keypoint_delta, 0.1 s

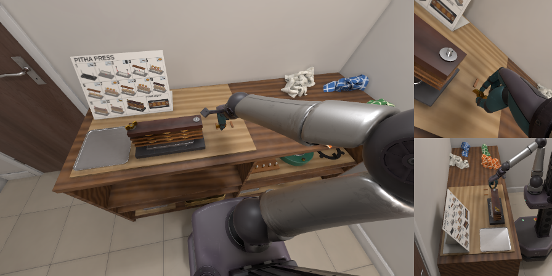R 63 505 460, 0 100 0, -19 0 98, 6, tips 15 31 124, 16 60 125, 7 44 69, -10 41 61, -21 40 55. Base. Camera 599, 0 79 61, 100 0 0

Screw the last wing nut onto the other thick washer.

R504485504498501505500501493t500503499i500497499m500500500r500500500l500500500 B500500500
